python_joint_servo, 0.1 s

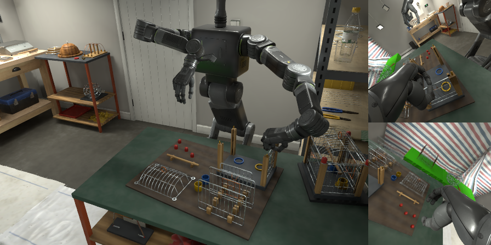R joints 108 6 -101 103 -111 82 -80, 429 76 274, 0 0 -100, 100 0 0, 41, tips 15 19 124, 24 75 125, 6 75 125, -10 40 66, -21 39 60. L joints 73 54 -77 31 126 -104 -104, 444 479 149, -16 -16 -97, -9 98 -15, 0, tips 18 -38 107, 20 -52 108, 7 -45 62, -10 -42 56, -22 -42 51. Torso joints 389. Base. Camera 1350 744 757, -71 -53 -47, -58 81 -4
right.servo_j([1.890, 0.109, -1.760, 1.805, -1.941, 1.437, -1.390])
right.gripper.move(0.041)
right.move_thumb(0.015, 0.019, 0.124)
right.move_index(0.024, 0.075, 0.125)
right.move_middle(0.006, 0.075, 0.125)
right.move_ring(-0.010, 0.040, 0.066)
right.move_little(-0.021, 0.039, 0.060)
left.servo_j([1.274, 0.935, -1.349, 0.539, 2.207, -1.809, -1.812])
left.gripper.move(0.000)
left.move_thumb(0.018, -0.038, 0.107)
left.move_index(0.020, -0.052, 0.108)
left.move_middle(0.007, -0.045, 0.062)
left.move_ring(-0.010, -0.042, 0.056)
left.move_little(-0.022, -0.042, 0.051)
torso.move(0.389)
base.move(0.000, 0.000, 0.000)

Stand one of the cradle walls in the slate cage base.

right.move_index(0.023, 0.075, 0.125)
left.gripper.move(0.002)
left.move_thumb(0.018, -0.033, 0.107)
left.move_index(0.020, -0.059, 0.108)
left.move_middle(0.007, -0.044, 0.064)
left.move_ring(-0.010, -0.041, 0.058)
left.move_little(-0.022, -0.041, 0.052)
